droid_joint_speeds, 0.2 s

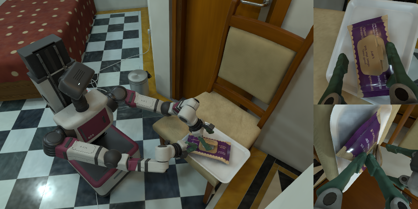R joints 81 -14 23 -127 51 -146, 577 256 518, 31 81 -49, 9 49 87, 0. L joints 61 40 78 -160 107 23, 621 327 543, 54 26 -80, 41 -91 -3, 86. Torso joints 184. Camera 839 -259 1454, -48 49 -73, 75 65 -6

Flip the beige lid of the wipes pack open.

[0.00, 0.00, 0.00, 0.00, 0.00, 0.00, 1.00, 0.11, 0.25, -0.04, 0.23, 0.08, -0.08, 0.14, 0.000]
